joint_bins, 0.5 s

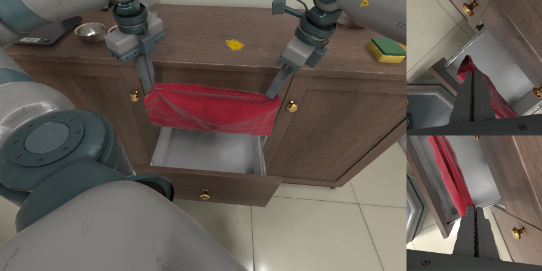R joints 100 -11 -87 72 -78 81 -18, 538 268 782, -3 22 -97, 98 20 1, 2. L joints 88 102 -69 137 100 -103 -45, 306 519 779, 4 7 -100, 98 17 6, 2. Torso joints 426. Camera 104 60 1146, 41 47 -78, 75 -66 0

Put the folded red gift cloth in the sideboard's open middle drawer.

129 128 128 127 129 128 127 0 127 127 129 128 128 128 128 8 89
